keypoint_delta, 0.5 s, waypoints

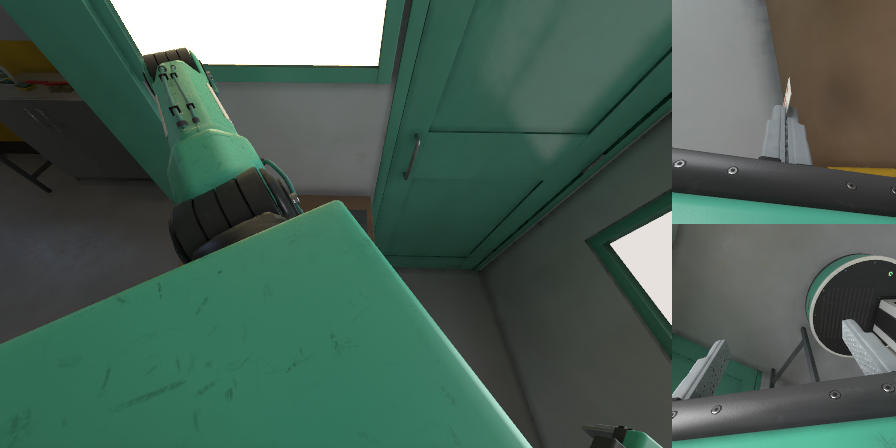R 453 605 -106, 0 100 -1, -77 -1 -64, 110. L -192 704 616, 51 57 64, -34 82 -46, 0. Base. Head 60 54. Camera 784, 0 81 58, 100 0 0

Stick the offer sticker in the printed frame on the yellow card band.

R500500500 L446485494405539497394552503
